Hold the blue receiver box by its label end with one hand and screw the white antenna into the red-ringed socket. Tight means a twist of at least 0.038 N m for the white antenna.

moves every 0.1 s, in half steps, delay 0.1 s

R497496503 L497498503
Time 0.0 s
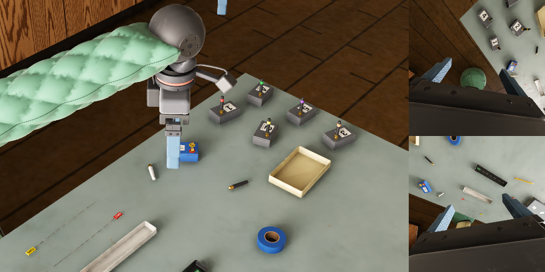C539 R494687479500600500502500400110e382657423 L518697629500600500503500400110e427659718

R495502509499504502500 L494502498500500497500
R493512518500510503488 L490512490499500494495
R490530535501520508500 L482526478499500489500
R486548553503532513489 L475540467499500482496
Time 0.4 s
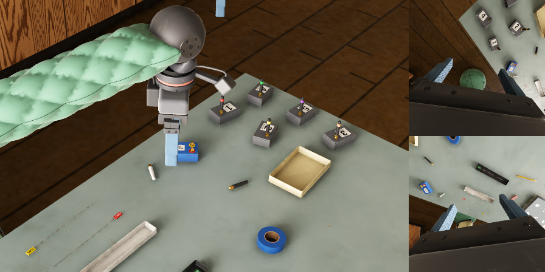C539 R493690483497600500494500400098e384657424 L516700627504600500503500400105e427660719

R481562572505544517500e540498524 L468552456500500477500
R478574585506552521488 L461562446501500473496
R477580592508556522500 L458566440501500470500e507508495
R479586596509556520488 L457570439500500469495
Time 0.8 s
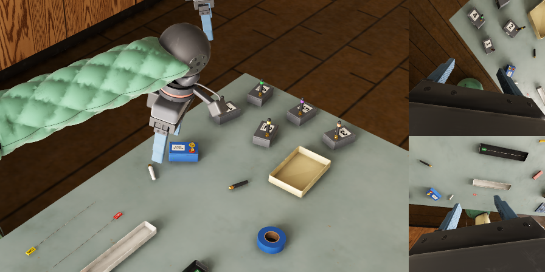C539 R489706499484598508459501409075e390658427 L509714615524597502503501400097e427661721

R479584596513556518500e542518518 L457568439500500469500
R480582595515556517489e537522515 L458566440498500470496
R481582597517558517500e534526512 L455568438500502469500
R483582597520558514488e529530508 L457568439500502469495
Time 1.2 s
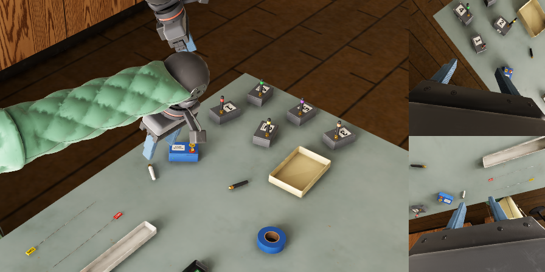C539 R485725520478594525425500434052e396662430 L500729602545589502503500400088e429662717

R485582596520554511500 L457568439500500469500
R486584591518550509500 L457568439500500469496
R487584580515540507500e532532511 L457566439500500472500
R490582566512528504500e536528516 L457564442500500472497
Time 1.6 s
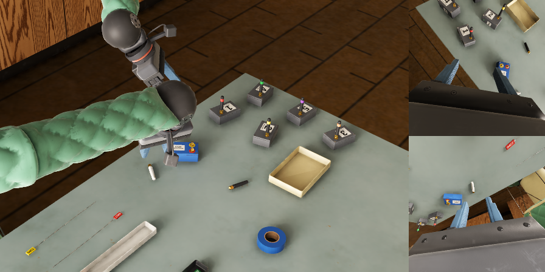C539 R482744538483588544406499465040e400668430 L491744588564577502503500400079e436666706

R493572551507516501500e534538512 L462554451500500474500
R494560536504508498497e530554504 L467544461499500479500
R495540522501502498497e523548500 L479528472500500484500
R497520510501500498497e519524508 L487514484
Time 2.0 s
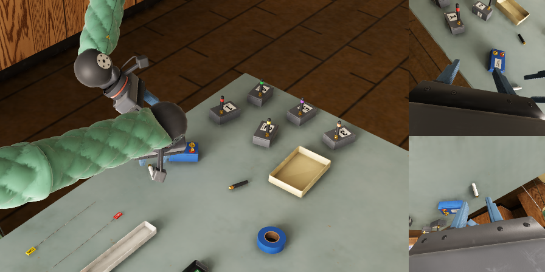C539 R481757546485587548404499472038e405675431 L485754579576565502503500400076e443671695

R498506506e514510508 L491506495500500497500
R496500505e511510506
hold
hold
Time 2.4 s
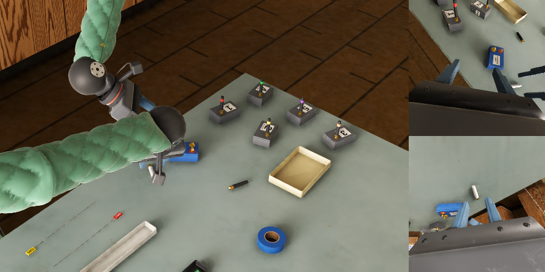C539 R480759547486587548404500472037e405676431 L484755578576564502503500400076e443672693

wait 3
R499496502 L499496502
hold
R497494503
L497494503
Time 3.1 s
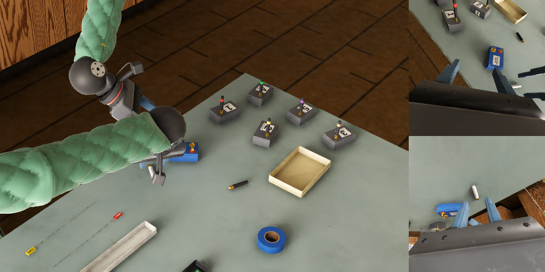C539 R481759547486587548404500472037e405676431 L484755578576565502503500400076e443672693

R496494502
hold
R499496502
hold
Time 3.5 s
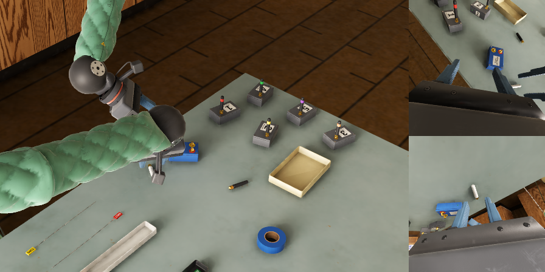C539 R481758547486587548404500472037e405676431 L484755578576565502503500400076e443672694

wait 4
R497498500
R497502500
R499506502500500500496
R499508502
